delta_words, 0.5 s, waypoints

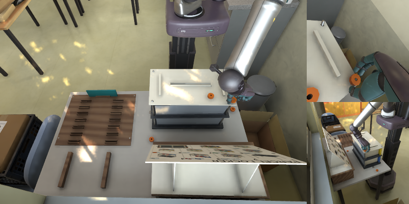R 318 660 464, 0 100 0, 87 0 50, 34, tips 15 23 124, 24 71 126, 6 71 126, -10 40 64, -22 39 59. Base. Camera 917, -5 82 57, 100 6 0

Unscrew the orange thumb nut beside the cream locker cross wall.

R left 1 up 1 near 1 cw 71 close 1t500500500i500500500m500500500r500500501l501500499 B500500500
